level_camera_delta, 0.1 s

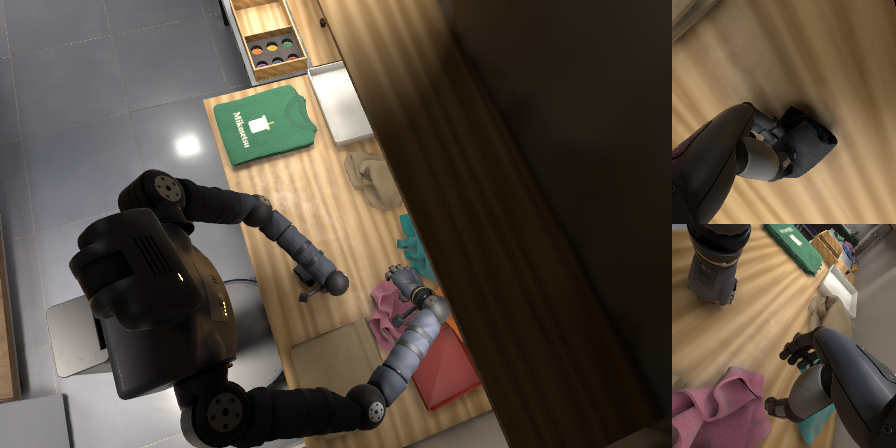R 276 1223 201, 0 100 0, -46 0 89, 55, tips 15 12 124, 21 81 125, 4 82 125, -12 82 122, -28 84 109. L 24 1331 275, -39 58 71, -27 -81 52, 1, tips 21 -44 122, 23 -61 126, 5 -58 125, -13 -53 122, -27 -54 109. Base. Camera 2136, 7 95 32, 100 -7 0

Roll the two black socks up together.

R500500500500500500501t500500500i500500500m500500500r500500500l500500500 L502502494501501500499t500468480i496526489m500512494r500500500l500500500
